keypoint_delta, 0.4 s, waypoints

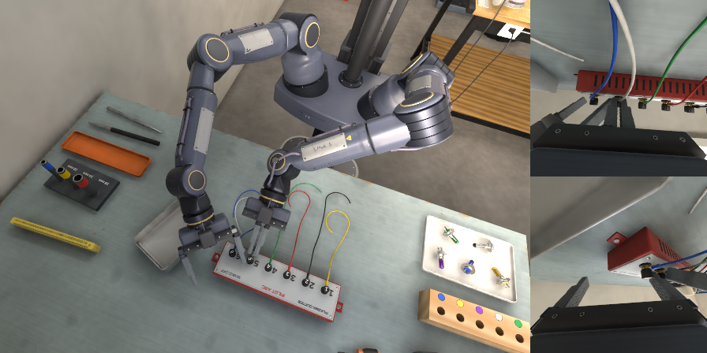R -70 704 142, 32 64 -70, 91 0 41, 110. L 13 705 188, -31 47 -83, 94 0 -35, 4. Camera 1623, 5 87 49, 100 -6 0

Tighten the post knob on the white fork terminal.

R516500481501500499501500500 L500500499495500502504500499
